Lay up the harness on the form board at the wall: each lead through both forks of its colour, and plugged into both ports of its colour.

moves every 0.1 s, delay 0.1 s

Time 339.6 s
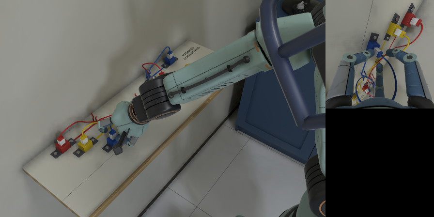C544 R468669398452580536447441560034t500477647i521513647m476513647e571572364

Rm503499500
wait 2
R501499499
R503498498
R507497495
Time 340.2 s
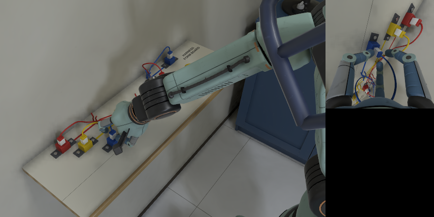C544 R468668398452580536447441560030t500477647i520512647m480512647e572572364

R512495491
R517492488
R521489486
R522484489498502498500
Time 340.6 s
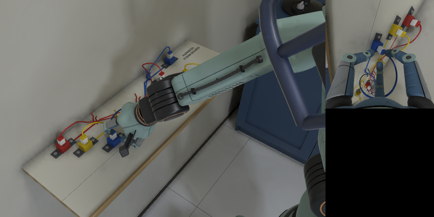C544 R473666394452580536447441560030t500477647i520512647m480512647e577571362

R521480496495504496500
R519475506491507493500
R516470515488509491500
R512470523487510490500
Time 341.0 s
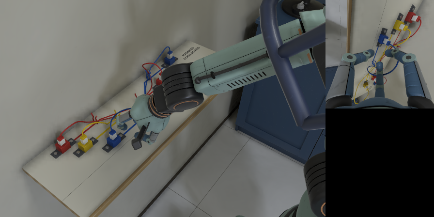C544 R483657392458585533448448567030t500477647i520512647m480512647e588569361

R508472530487511488500
R504476536487512488500
R501482539488512488500
R499487536491510489500
